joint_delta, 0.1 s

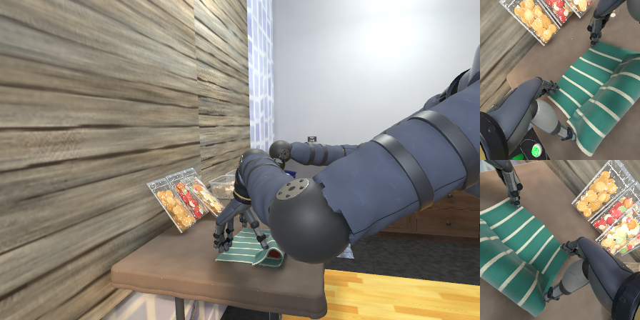R joints 53 33 -57 85 51 -73 23, 598 -151 42, -21 -2 -98, 92 34 -21, 96, tips 15 -11 123, 21 105 125, 4 105 126, -14 105 123, -27 101 104. L joints 57 26 -68 91 46 -75 53, 564 46 43, -22 -9 -97, -96 17 21, 96, tips 15 11 123, 21 -105 124, 4 -103 126, -14 -105 122, -28 -102 103. Torso joints 608. Camera 256 674 337, 45 -89 -12, -90 -44 -3

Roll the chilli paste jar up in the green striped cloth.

R501518513537475514522500t500499499i500501500m500501500r502502499l500503498 L513518496543464503540500t500502499i500499500m500496499r502497500l500498498 T501
